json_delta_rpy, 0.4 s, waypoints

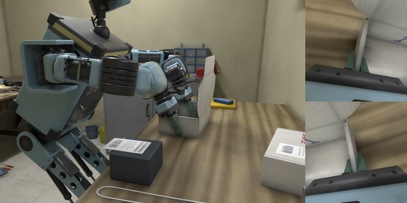R 495 -116 23, 48 -8 -87, -15 -99 1, 10. L 529 116 23, 48 -7 -88, -14 -99 0, 11. Base. Camera 617 -1002 353, -24 94 -24, 97 25 0

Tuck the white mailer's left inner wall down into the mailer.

{"right": {"position": {"x": 3.0, "y": -1.1, "z": -10.1}, "rotation": {"roll": -0.7, "pitch": -1.2, "yaw": -0.4}, "grip": 0.08}, "left": {"position": {"x": 1.7, "y": -0.1, "z": 1.9}, "rotation": {"roll": -0.2, "pitch": -1.0, "yaw": -0.2}, "grip": 0.08}}
